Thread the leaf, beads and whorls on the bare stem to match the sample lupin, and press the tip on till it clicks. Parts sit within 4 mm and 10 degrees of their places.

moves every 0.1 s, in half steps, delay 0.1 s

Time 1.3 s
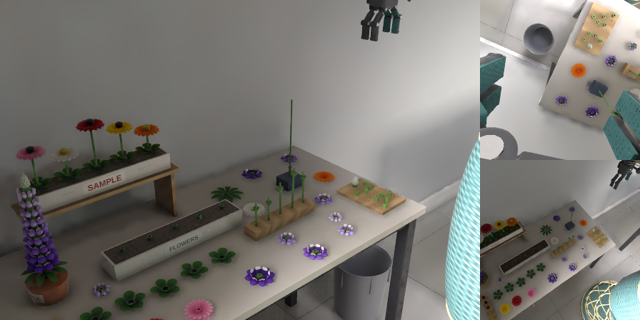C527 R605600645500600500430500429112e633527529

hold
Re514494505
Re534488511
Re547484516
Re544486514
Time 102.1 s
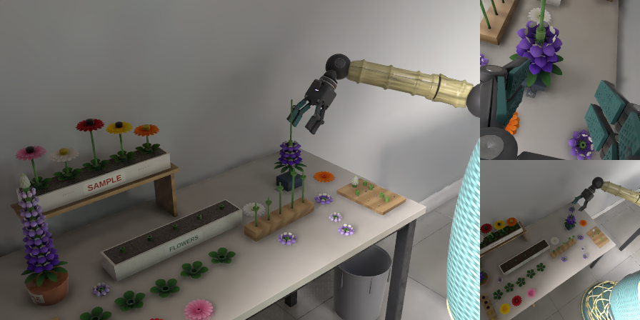C527 R548677655444571456438500579074e691657643

R472572566
R473570564
R476568552503498499500
R480564542
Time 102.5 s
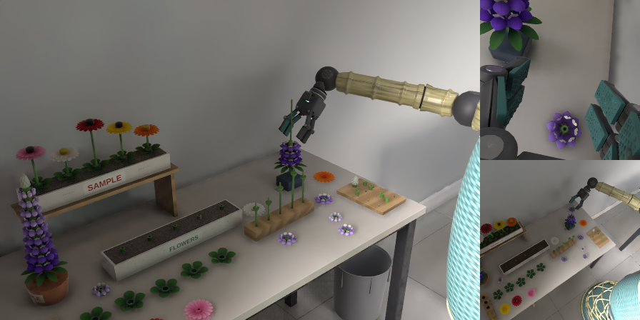C527 R542692669445570455437501578074e680663641

R485554529
R493542514
R497528505
R497516501
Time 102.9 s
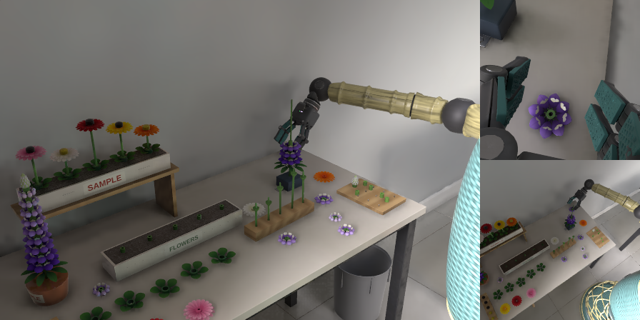C527 R540703675445571455437500577074e675667640

hold
hold
hold
hold
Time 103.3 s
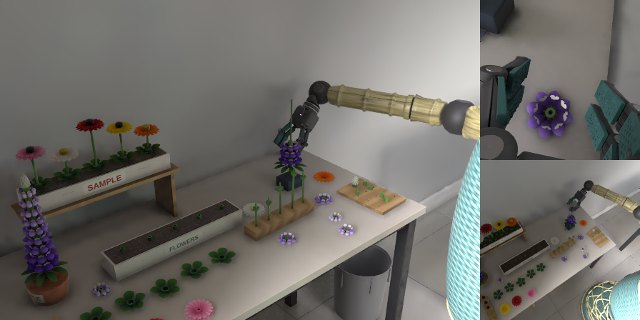C527 R540704675445571456437500578074e675667640

R500502500500502500500
R500506500
R501512498500504500500
R501518498500504500500
R503520499500504500500
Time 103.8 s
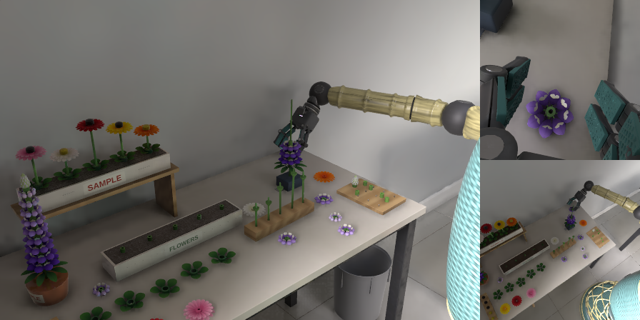C527 R540706675444571457439500579074e676668640

R502522501500504500500
R500520500
R500514500
R500508500
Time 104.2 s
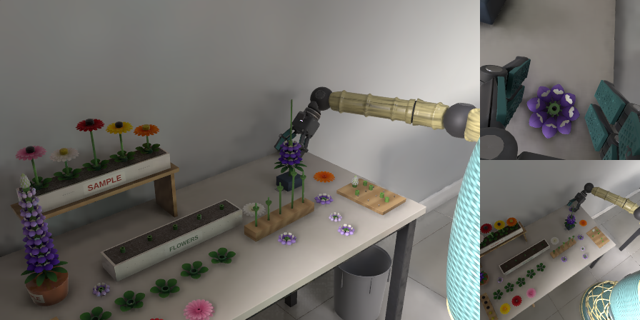C527 R540711675443571458440500580074e677670640

R500504500
hold
R500500500500500500485
hold
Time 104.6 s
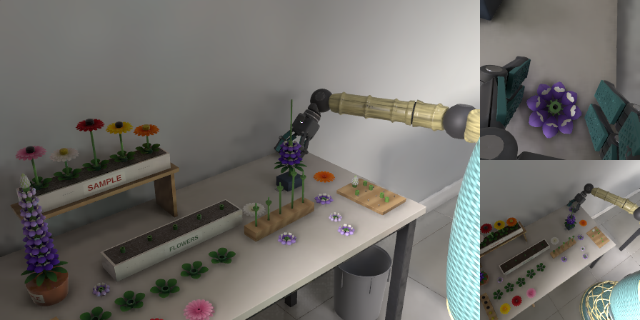C527 R540712675443571458440500580074e677671640

hold
hold
hold
hold
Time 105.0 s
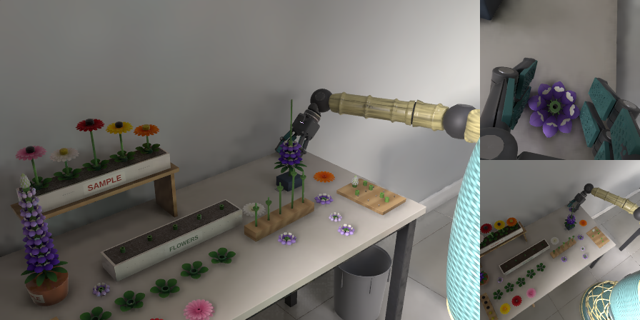C527 R540712675443571458440500580060e677671640

R498500499
hold
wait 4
R500492500
R499484497
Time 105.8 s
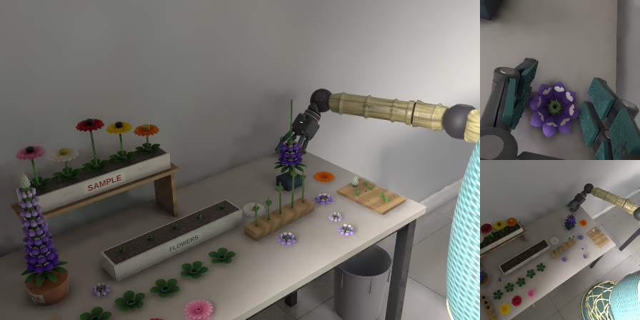C527 R540711675443571458440500580060e677670640

R499466494500502500500e507492500
R498448489500504500500
R498428479500506500500
R496416471500510500500
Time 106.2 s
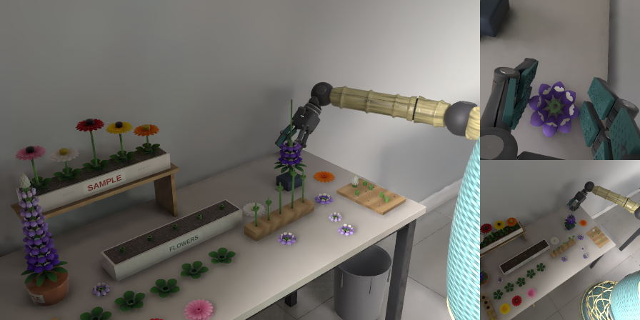C527 R540701673442571459443500582059e679666640

R496408463500512500500
R496406461500512500500
R494406459500512500500
R494406459500512500500
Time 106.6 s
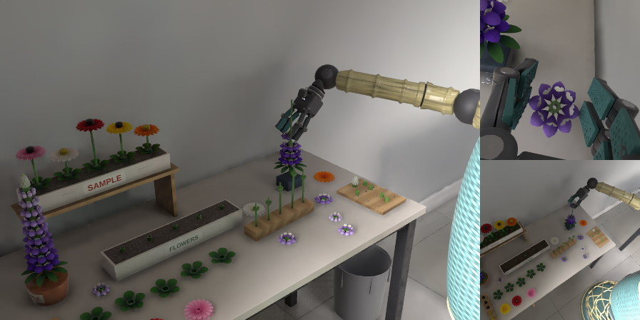C527 R539681664439571466451500587059e685656642

R496406461499514502500
R497406459497514501500
R495406458498512499500
R495406458500512500500
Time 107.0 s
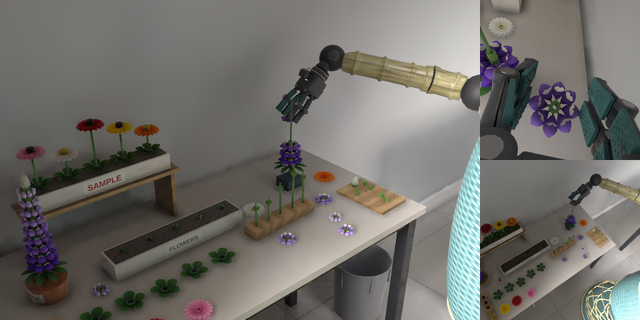C527 R538660655435571472460500592059e689644643

R494406459500512500500e507452497
R496406461500512500500
R495412455500512500500
R496422449500512500500
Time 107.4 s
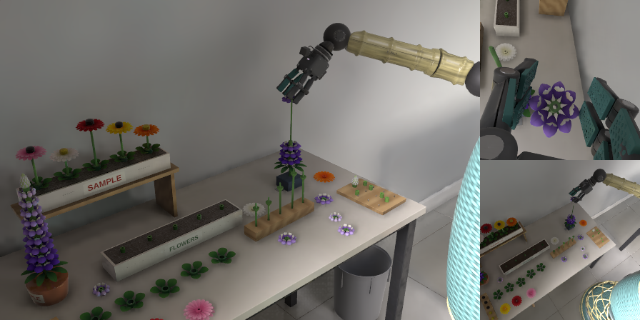C527 R537640646433571478469500595059e690632642

R497442442500510500500
R497464437500506500500
R498488440500504500500
R498504447
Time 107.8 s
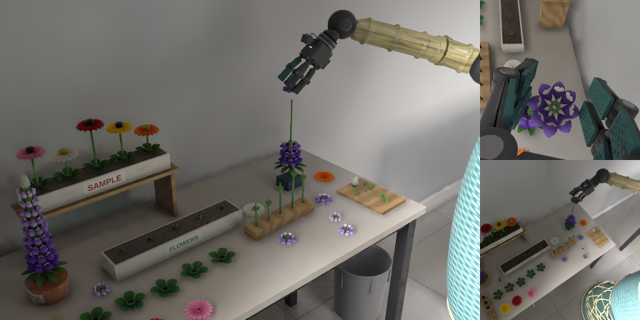C527 R537632633432571483475500597059e691625641

R497512462
R496514478
R498510489
R501506496
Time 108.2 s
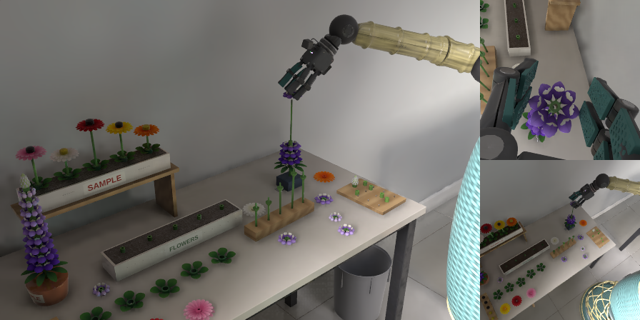C527 R536634628432571483475500597059e691625641

hold
hold
R498500499
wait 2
R497502501
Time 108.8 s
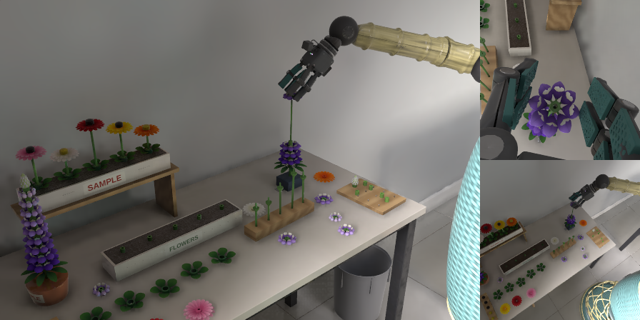C527 R536635628432571482475500597059e692625641

R494504501
hold
R498504499
R500504500
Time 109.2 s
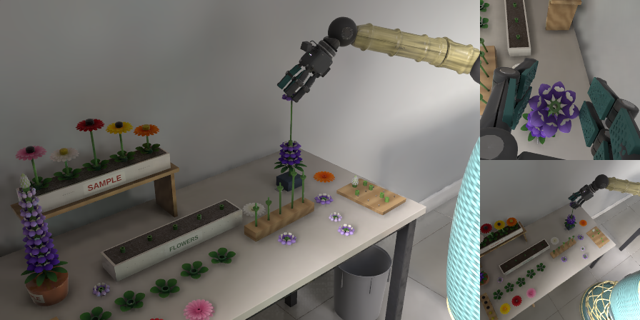C527 R536635628432571482475500597059e691625641

R500504500
R500504500
R500506500
hold
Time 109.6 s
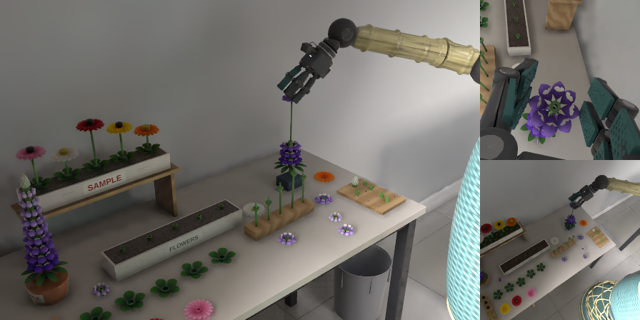C527 R536637628432571482475500597059e691626641

hold
hold
R499506497
R499516497
